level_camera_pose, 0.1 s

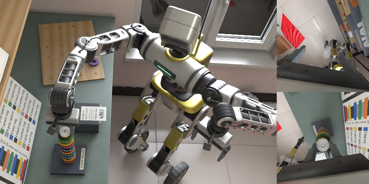R -172 1083 643, 0 100 0, -100 0 3, 40. L 347 1038 578, 0 100 0, -72 0 69, 110. Base. Camera 1323, 7 78 62, 100 -9 0
R457771411500600500400500503040 L587759395500600500428500569110 B500500500

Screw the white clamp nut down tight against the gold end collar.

R457771411500600499412501548031 L587759394
